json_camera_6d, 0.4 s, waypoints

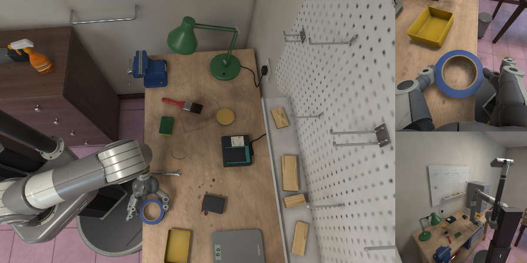R -209 352 1195, 10 91 39, -99 13 -4, 102, tips 0 -67 176, 30 99 176, 0 58 178, -30 102 173. Camera 1281, -4 -34 -94
{"arm": {"position": [-0.209, 0.352, 1.195], "rotation": [0.089, 0.386, -0.918, -0.991, 0.126, -0.043], "gripper": 0.102, "thumb": [0.000, -0.067, 0.176], "index": [0.030, 0.099, 0.176], "middle": [0.000, 0.058, 0.178], "ring": [-0.030, 0.102, 0.173]}}

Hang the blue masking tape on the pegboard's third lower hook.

{"arm": {"position": [-0.190, 0.328, 1.127], "rotation": [0.040, 0.392, -0.919, -0.995, 0.097, -0.002], "gripper": 0.088, "thumb": [0.000, -0.049, 0.176], "index": [0.030, 0.108, 0.171], "middle": [0.000, 0.033, 0.176], "ring": [-0.030, 0.097, 0.175]}}
